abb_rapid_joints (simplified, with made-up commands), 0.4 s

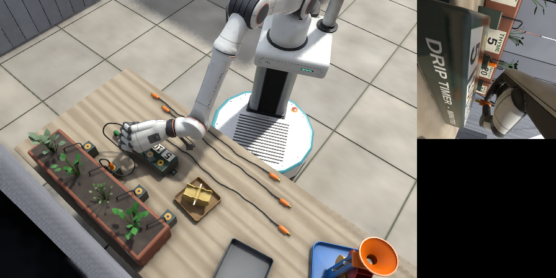R joints 25 62 87 79 -69 -80, 616 -512 89, -35 -86 -36, 91 -41 10, 0, tips 22 50 154, 27 78 157, 9 64 89, -14 61 79, -31 60 72. Torso joints 585. Base. Camera 1199 -40 1086, -53 -13 -83, -26 96 1
MoveAbsJ [25.0,61.9,87.5,78.8,-68.9,-80.3], v10, fine, tool0;
g_MoveTo 0.0;
Set_thumb [22.3,49.8,153.9];
Set_index [26.6,78.2,156.5];
Set_middle [9.1,64.1,89.1];
Set_ring [-14.3,60.8,79.3];
Set_little [-31.4,59.7,71.9];
Set_torso [584.8];
Set_base [0.0,0.0,0.0];

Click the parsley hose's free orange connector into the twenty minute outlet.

MoveAbsJ [24.5,63.2,87.1,78.9,-71.8,-78.7], v20, fine, tool0;
g_MoveTo 0.3;
Set_thumb [28.3,75.8,139.9];
Set_index [31.2,53.6,140.5];
Set_ring [-14.5,61.1,78.9];
Set_little [-30.5,59.0,72.8];
Set_base [0.0,-0.1,0.0];
